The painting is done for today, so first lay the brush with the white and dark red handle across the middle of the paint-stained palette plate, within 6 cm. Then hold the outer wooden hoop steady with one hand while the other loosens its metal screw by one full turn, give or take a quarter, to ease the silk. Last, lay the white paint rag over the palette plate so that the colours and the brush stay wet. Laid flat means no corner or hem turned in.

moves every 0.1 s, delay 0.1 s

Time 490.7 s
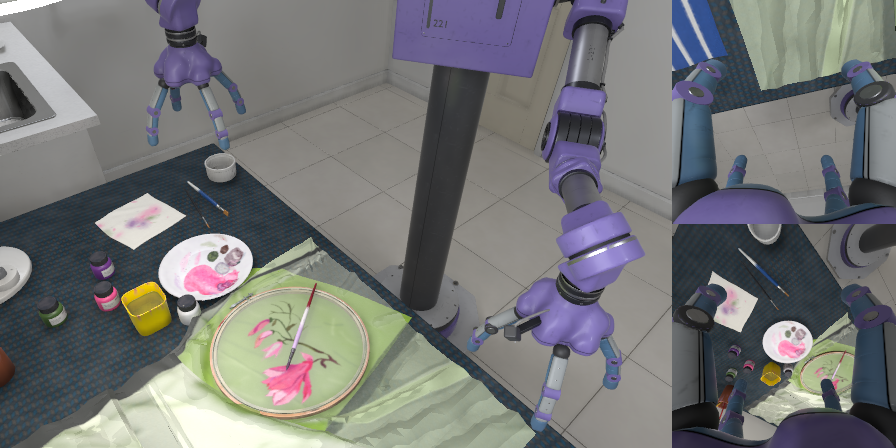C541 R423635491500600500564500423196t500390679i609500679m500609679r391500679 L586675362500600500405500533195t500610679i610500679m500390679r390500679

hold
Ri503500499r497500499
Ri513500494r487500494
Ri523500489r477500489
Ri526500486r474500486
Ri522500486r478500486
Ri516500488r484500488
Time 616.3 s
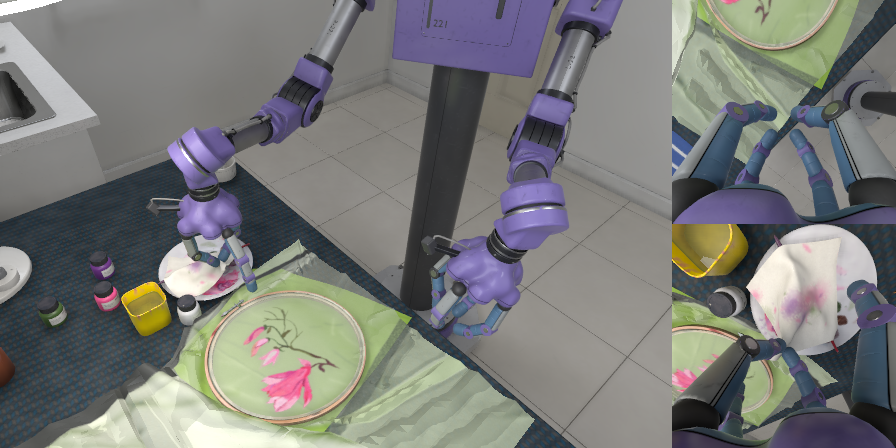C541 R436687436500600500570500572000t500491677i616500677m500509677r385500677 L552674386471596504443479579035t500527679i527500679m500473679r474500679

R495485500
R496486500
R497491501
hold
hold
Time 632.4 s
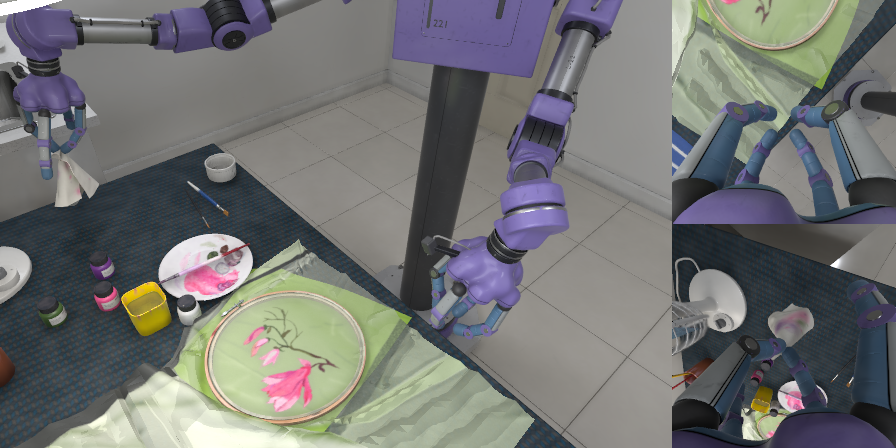C541 R339651490484598492597517518000t500491677i616500677m501509677r385500677 L552674386471596504443479579035t500527679i527500679m500473679r474500679

hold
hold
hold
hold
hold
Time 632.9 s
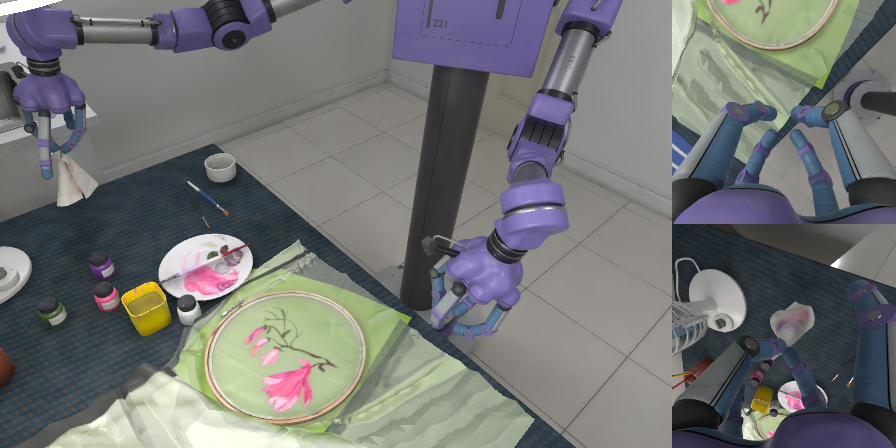C541 R339651490484598492597517518000t500491677i616500677m501509677r385500677 L552674386471596504443479579035t500527679i527500679m500473679r474500679

hold
hold
hold
hold
hold
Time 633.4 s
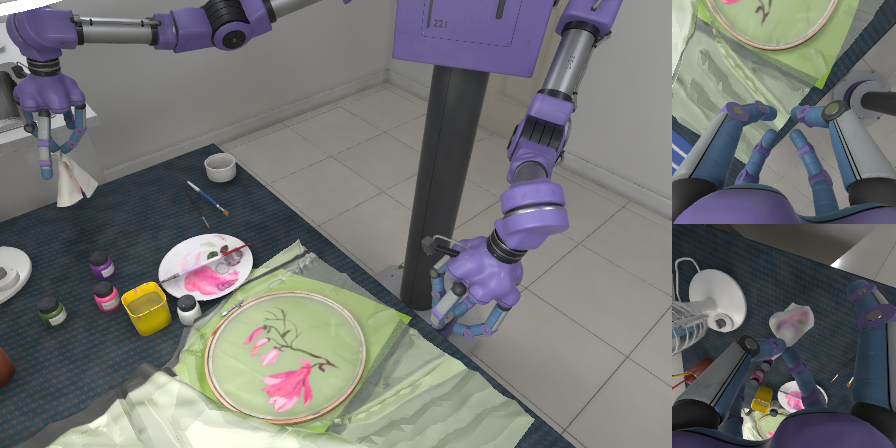C541 R339651490484598492597517518000t500491677i616500677m501509677r385500677 L552674386471596504443479579035t500527679i527500679m500473679r474500679

hold
hold
hold
hold
hold
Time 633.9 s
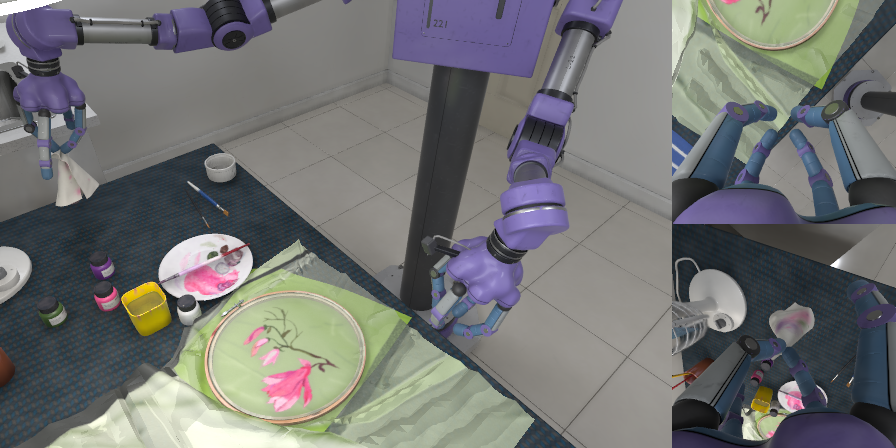C541 R339651490484598492597517518000t500491677i616500677m501509677r385500677 L552674386471596504443479579035t500527679i527500679m500473679r474500679

hold
hold
hold
hold
R501508502500501499500
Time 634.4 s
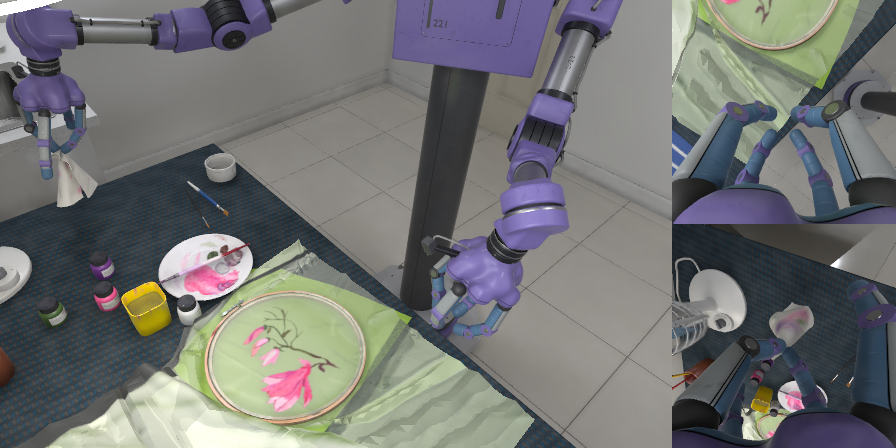C541 R339651490484598492597517518000t500491677i616500677m501509677r385500677 L552674386471596504443479579035t500527679i527500679m500473679r474500679

R503516504501502498500
R505520505501503497500
R507519506501503497500
R508517509501503497500
R509515510501503497500
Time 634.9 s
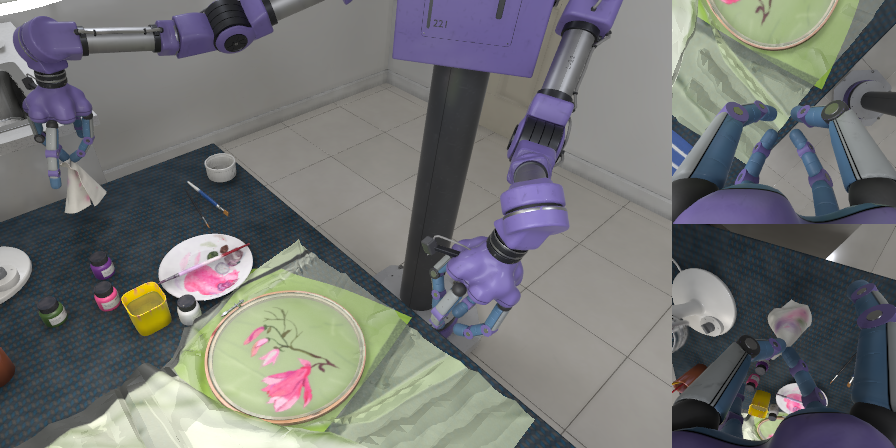C541 R342659492488599494598513515000t500491677i616500677m501509677r385500677 L552674386471596504443479579035t500527679i527500679m500473679r474500679

R511515511501502497500
R511515510501502497500
R511514511501503497500
R511513511501503497500
R513513512502502496500
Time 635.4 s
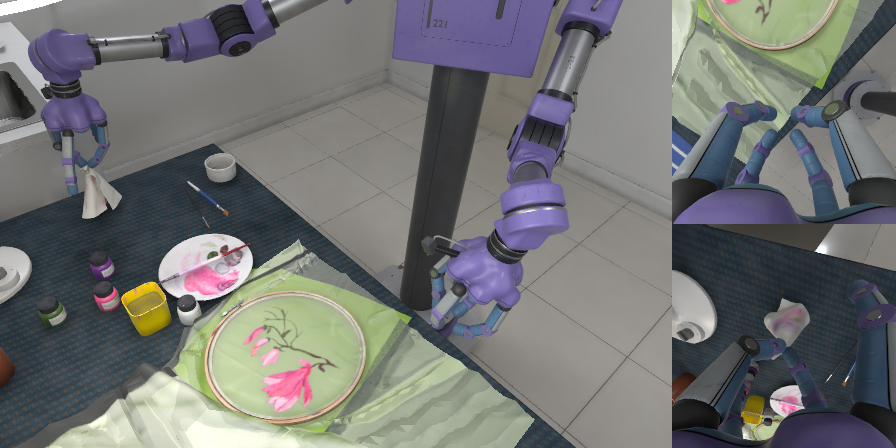C541 R348667498492600497599508510000t500491677i616500677m501509677r385500677 L552674386471596504443479579035t500527679i527500679m500473679r474500679

R514513513502502496500
R515512515501502497500
R515511517501502497500
R516511516501502497500
R515511514
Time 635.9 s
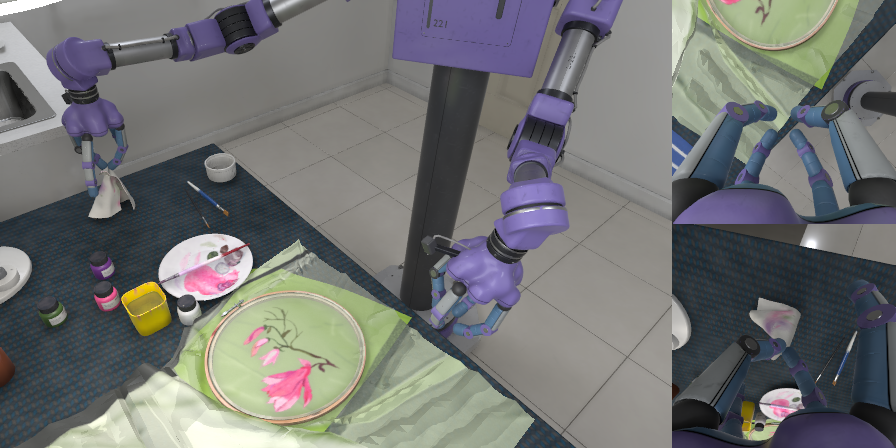C541 R356674506498600500600502506000t500491677i616500677m501509677r385500677 L552674386471596504443479579035t500527679i527500679m500473679r474500679

R514512513500501498500
R513512512
R511512511500500499500
R510511510
R506506506
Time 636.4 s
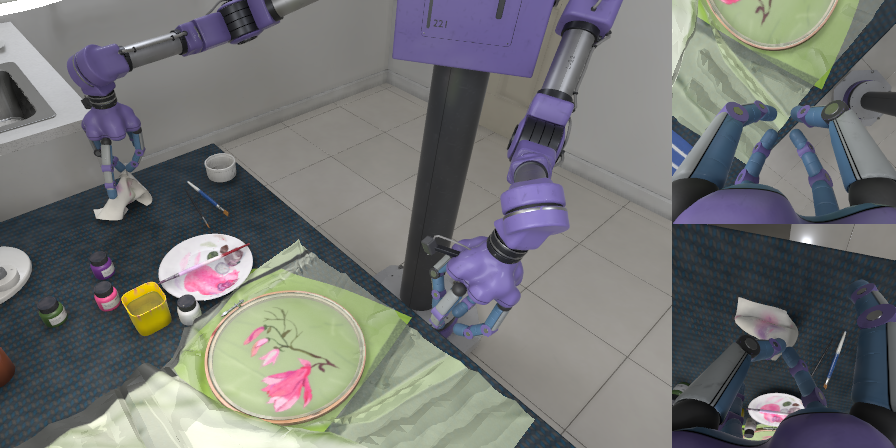C541 R363680512499600500600501505000t500491677i616500677m501509677r385500677 L552674386471596504443479579035t500527679i527500679m500473679r474500679

R502502502
hold
hold
hold
hold
R497493499500503500500
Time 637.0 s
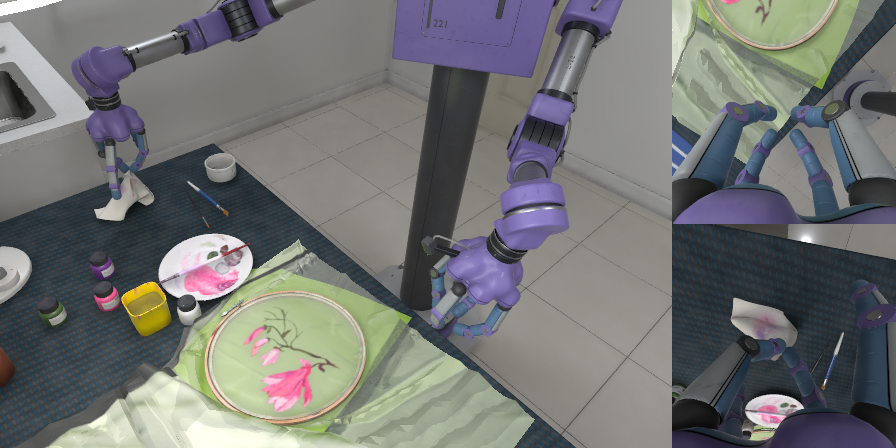C541 R364681513500600500600500505000t500491677i616500677m501509677r385500677 L552674386471596504443479579035t500527679i527500679m500473679r474500679

R493485497500507501500
R490477496499511501500
R488472495499514501500
R486469495499515502500
R485469494499516502500
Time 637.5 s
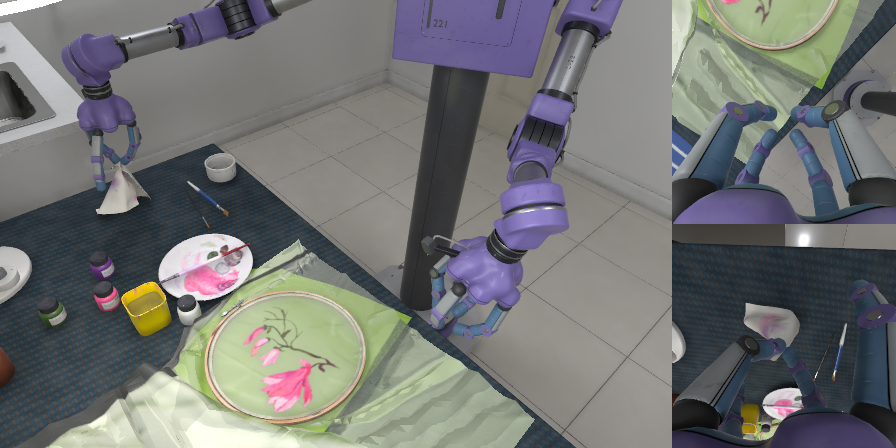C541 R360672512498600499599502490000t500491677i616500677m501509677r385500677 L552674386471596504443479579035t500527679i527500679m500473679r474500679

R484469494499517502500
R483471494499518502500
R482476494499518502500
R480480494499518502500
R481485494498517502500
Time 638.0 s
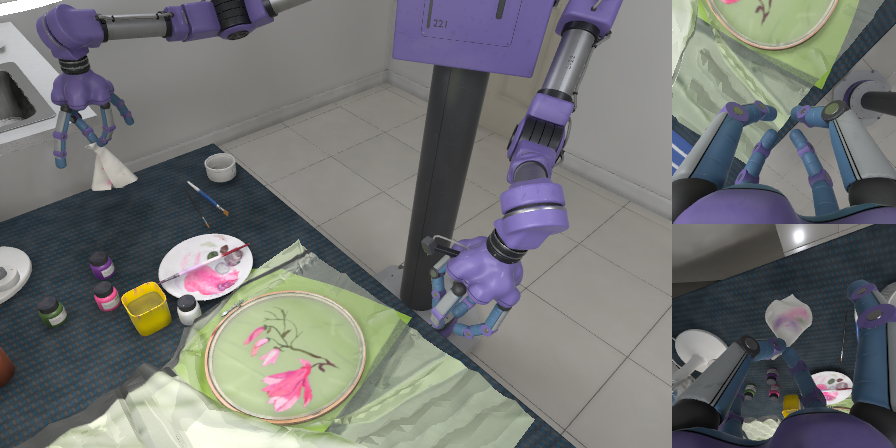C541 R351657509495600498591504459000t500491677i616500677m501509677r385500677 L552674386471596504443479579035t500527679i527500679m500473679r474500679

R482488495498515502500
R486492497499512502500
R490495497500510501500
R495498499499517500500
R499499500498528500500
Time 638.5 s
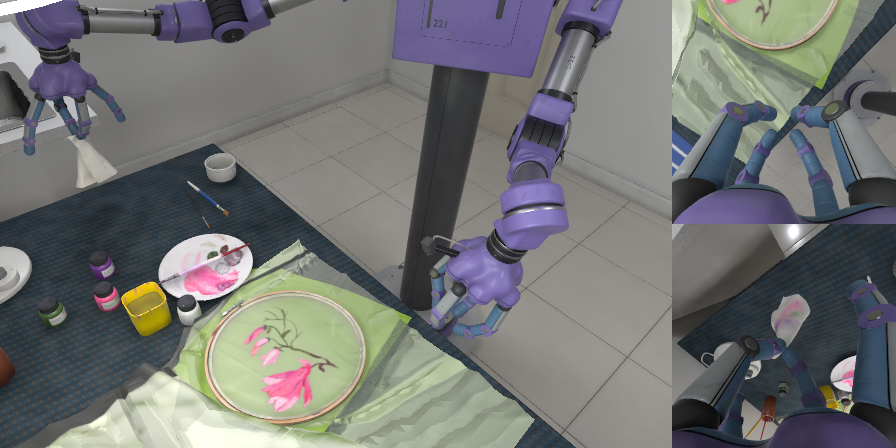C541 R343651507492600497577504437000t500491677i616500677m501509677r385500677 L552674386471596504443479579035t500527679i527500679m500473679r474500679

R500500501497539500500
R500500500496545500500
R500500500496548499500
R500500500496549498500
R500500499496549498500
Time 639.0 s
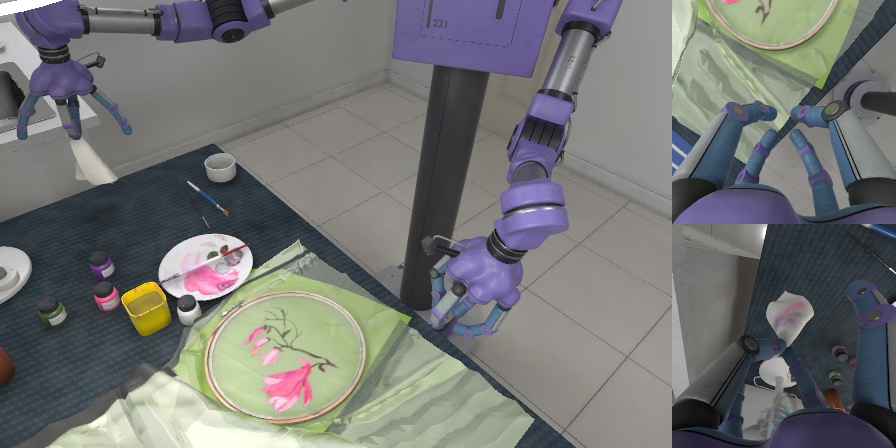C541 R342650507491600497518499402000t500491677i616500677m500509677r385500677 L552674386471596504443479579035t500527679i527500679m500473679r474500679

R500500500496549498500
R500500501496549499500
R500500500496548499500
R500500500496548499500
R500500500495548498500
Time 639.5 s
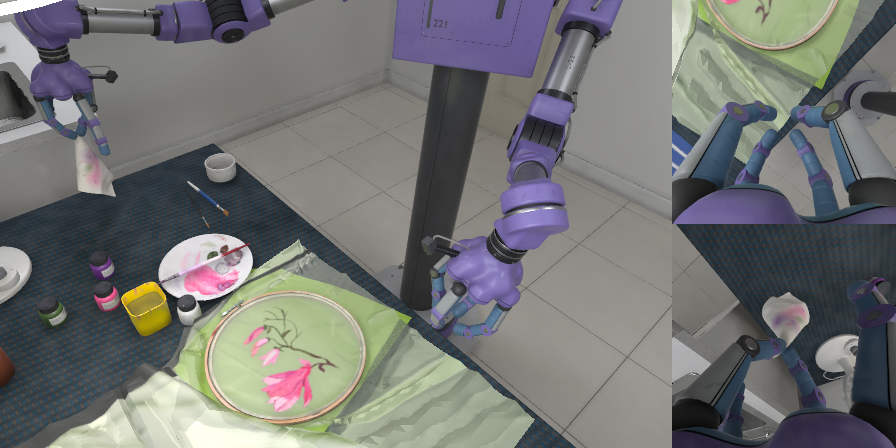C541 R342650507491600498433492426000t500491678i616500677m500509677r385500677 L552674386471596504443479579035t500527679i527500679m500473679r474500679

R500500500496544499500
R500500500497534499500
R500500500498523499500
hold
R500500500500503500500
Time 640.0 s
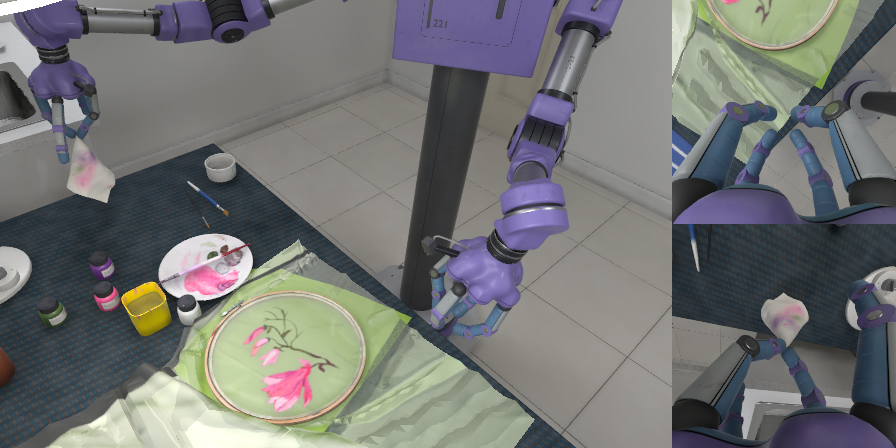C541 R342651507492600497401491487000t500491678i616500677m500509677r385500677 L552674386471596504443479579035t500527679i527500679m500473679r474500679

hold
hold
hold
hold
hold
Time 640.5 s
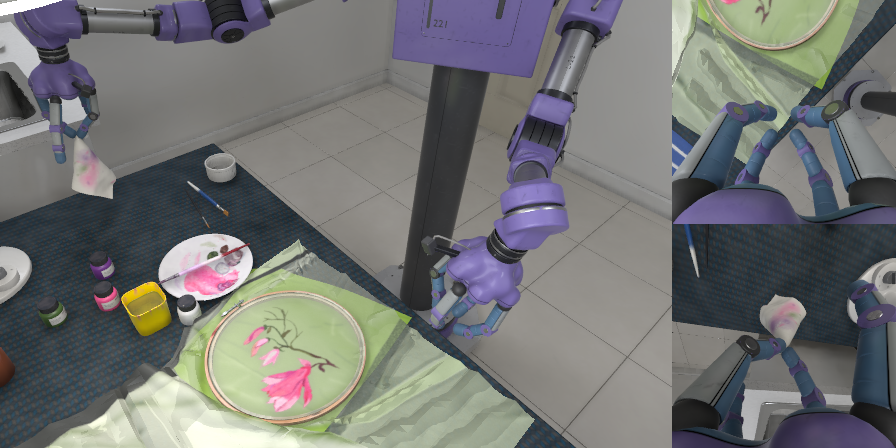C541 R342651507492600498401491490000t500491678i616500677m500509677r385500677 L552674386471596504443479579035t500527679i527500679m500473679r474500679

hold
hold
hold
hold
hold
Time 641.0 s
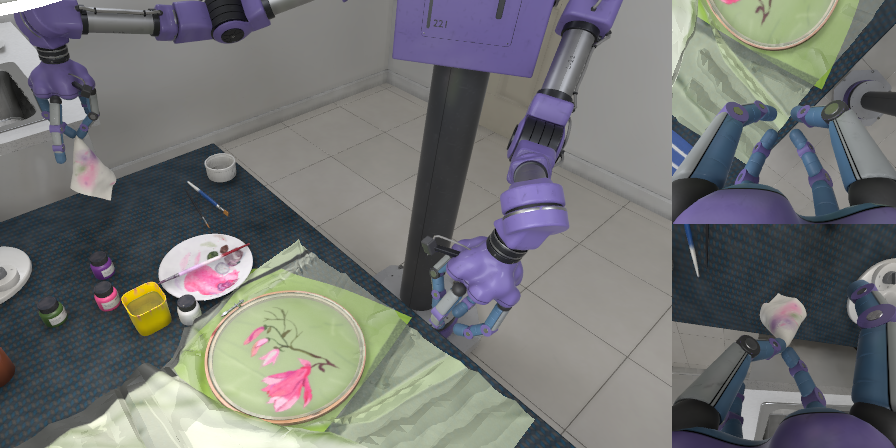C541 R342651507492600498401491489000t500491678i616500677m500509677r385500677 L552674386471596504443479579035t500527679i527500679m500473679r474500679

hold
hold
hold
hold
hold
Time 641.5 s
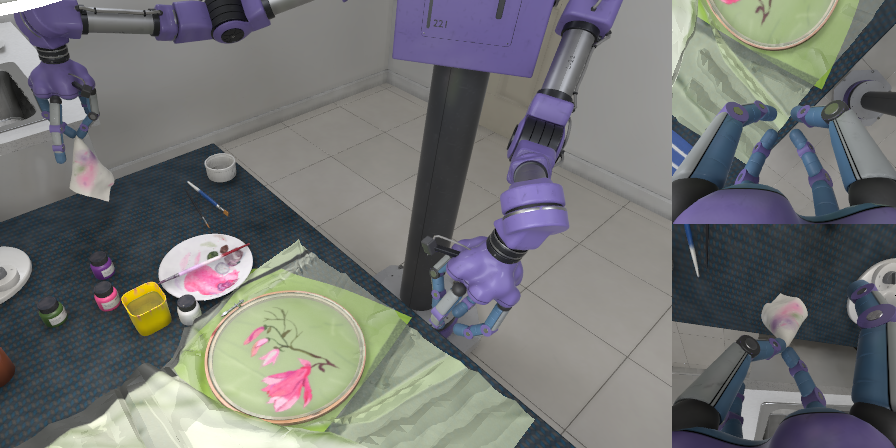C541 R342651507492600498401491489000t500491678i616500677m500509677r385500677 L552674386471596504443479579035t500527679i527500679m500473679r474500679

hold
hold
hold
hold
hold
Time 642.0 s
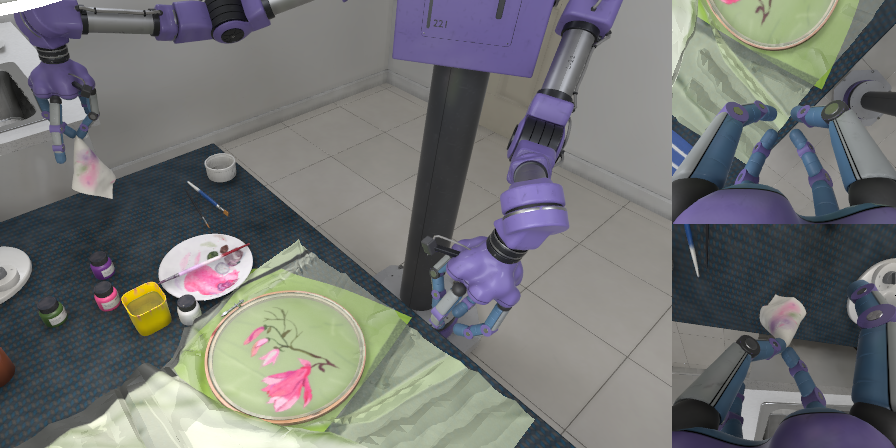C541 R342651507492600498401491489000t500491678i616500677m500509677r385500677 L552674386471596504443479579035t500527679i527500679m500473679r474500679

hold
hold
hold
hold
hold
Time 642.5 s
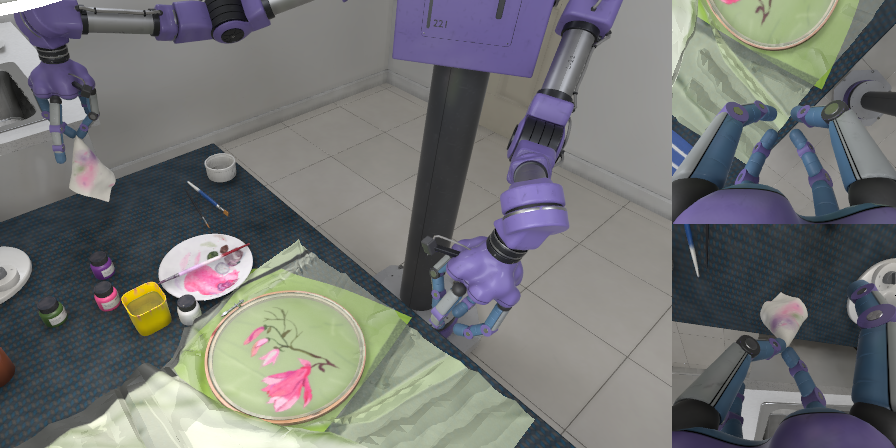C541 R342651507492600498401491489000t500491678i616500677m500509677r385500677 L552674386471596504443479579035t500527679i527500679m500473679r474500679

hold
hold
hold
hold
hold
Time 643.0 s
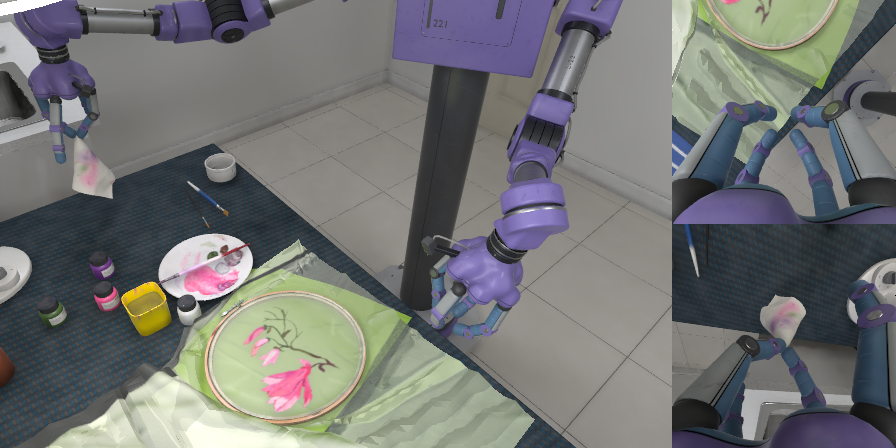C541 R342651507492600498401491489000t500491678i616500677m500509677r385500677 L552674386471596504443479579035t500527679i527500679m500473679r474500679

hold
hold
hold
hold
R504508497
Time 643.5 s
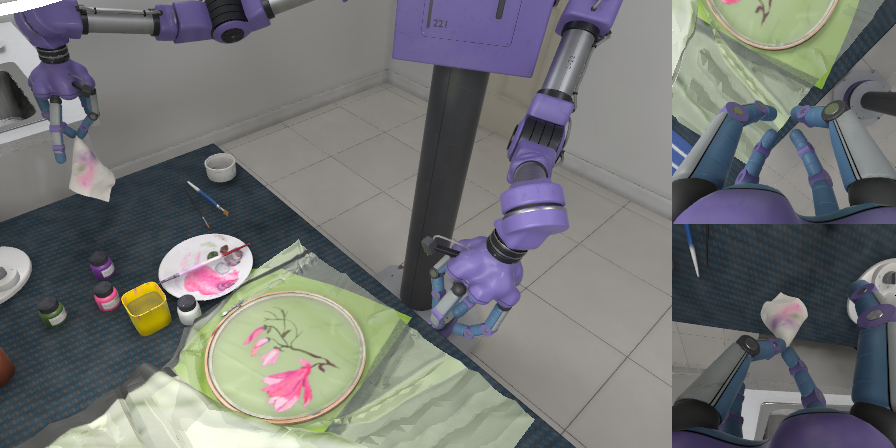C541 R342651507492600498401491489000t500491678i616500677m500509677r385500677 L552674386471596504443479579035t500527679i527500679m500473679r474500679

R507517494500500499500
R510522492501499498500
R511522490501499498500
R514518487501499498500
R517514485501499498500
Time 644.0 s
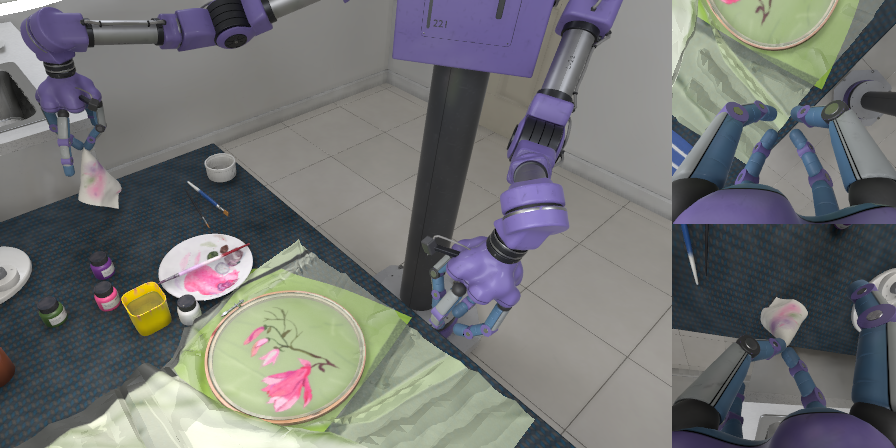C541 R346659503494600498401494488000t500491678i616500677m500509677r385500677 L552674386471596504443479579035t500527679i527500679m500473679r474500679

R520509483500498497500
R522506482500498497500
R522504482501499498500
R522505481501499498500
R521506481501498498500
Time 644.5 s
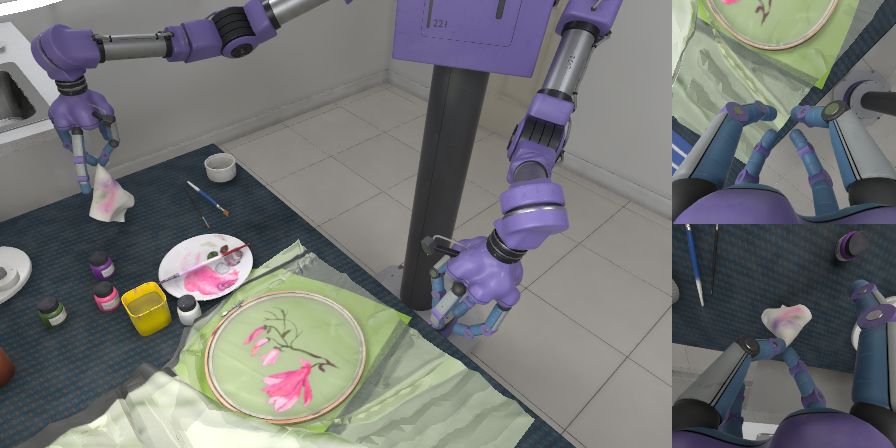C541 R357663494498600499401497486000t500491678i616500677m500509677r385500677 L552674386471596504443479579035t500527679i527500679m500473679r474500679

R520507482500498498500
R520509483500498499500
R519510484500497499500
R519512484500497499500
R518511484500497500500
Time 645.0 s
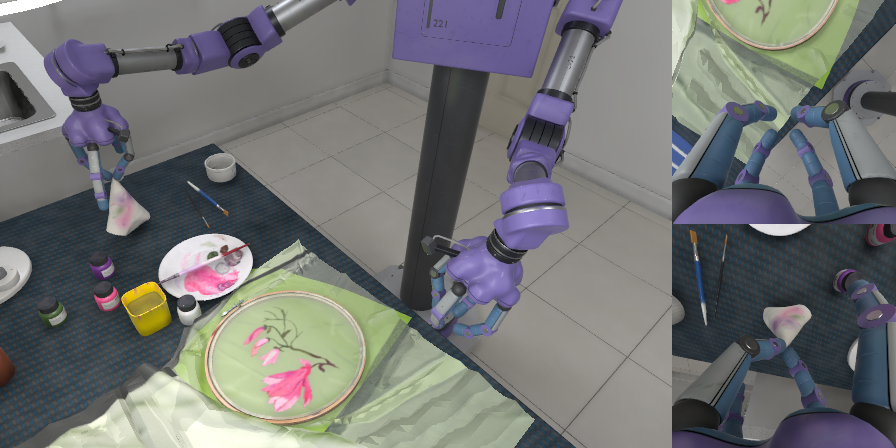C541 R367668485500600500402500482000t500491678i616500677m500509677r385500677 L552674386471596504443479579035t500527679i527500679m500473679r474500679

R518512485500497500500
R517512485
R515513487500498499500
R513512490
R511512491500498500500
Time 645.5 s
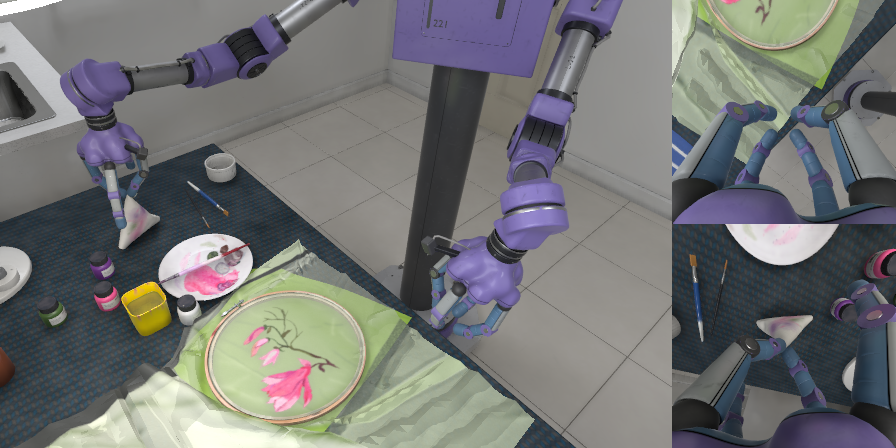C541 R376674477500600500403500477000t500491678i616500677m500509677r385500677 L552674386471596504443479579035t500527679i527500679m500473679r474500679

R510512492499498500500
R509512491499498500500
R509512492500498500500
R509512492
R508511493500499500500
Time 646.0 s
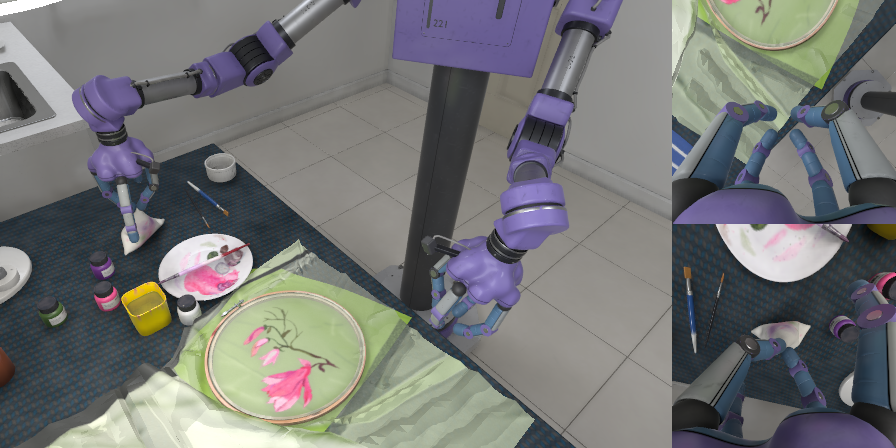C541 R382681472500600500403500474000t500491678i616500677m500509677r385500677 L552674386471596504443479579035t500527679i527500679m500473679r474500679

R505507496
R502502499500499500500
hold
hold
R507504496500503500500
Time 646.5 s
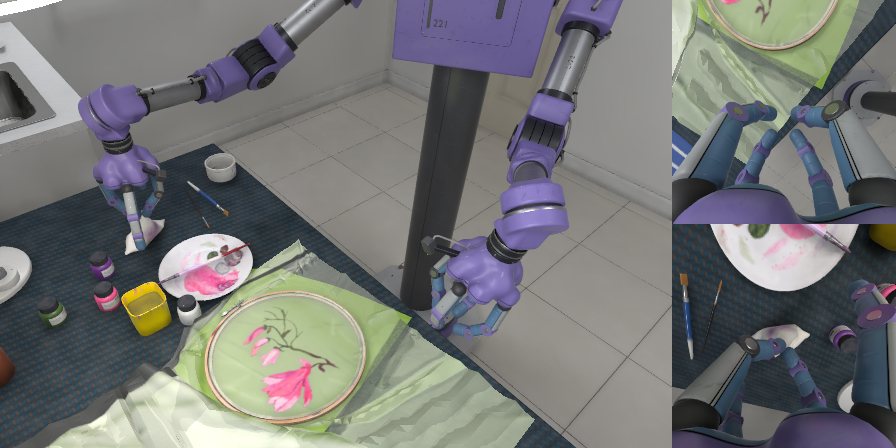C541 R384684470500600500404500472000t500491678i616500677m500509677r385500677 L552674386471596504443479579035t500527679i527500679m500473679r474500679

R514508491500505500500
R519511487500507500500
R520512487500509500500
R519512488500509500500
R517512489500509500500
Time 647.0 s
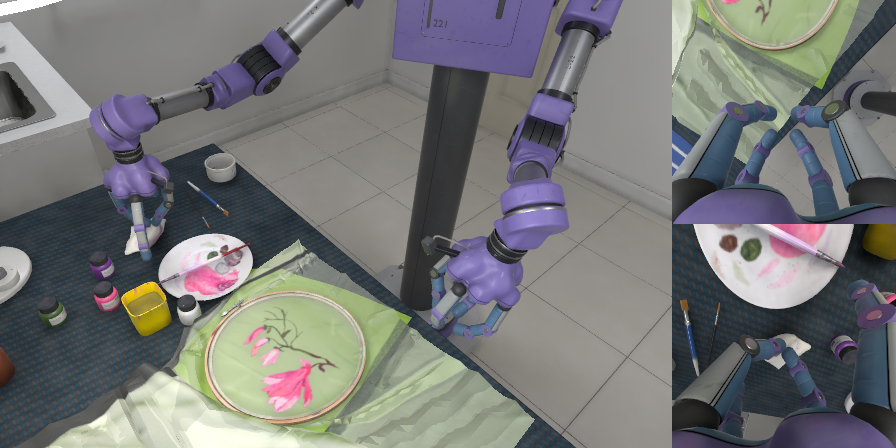C541 R391688465500600500402500482000t500491678i616500677m500509677r385500677 L552674386471596504443479579035t500527679i527500679m500473679r474500679

R515513491500509500500
R513514492500509500500
R510512494500508500500
R508509495500506500500
R505505497500504500500
